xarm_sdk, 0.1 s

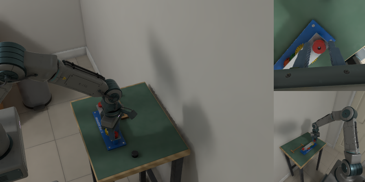R 532 -143 69, 0 0 -100, -67 -74 0, 36. Base. Camera 333 -948 1014, 26 70 -66, 93 -37 -2
arm.set_servo_cartesian([532.0, -143.1, 69.2, -180.0, -0.1, -42.4])
arm.set_gripper_position(275)
base.move(0.0, 0.0, 0.0)

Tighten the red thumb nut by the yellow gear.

arm.set_servo_cartesian([531.5, -142.5, 69.1, -180.0, -0.2, -40.9])
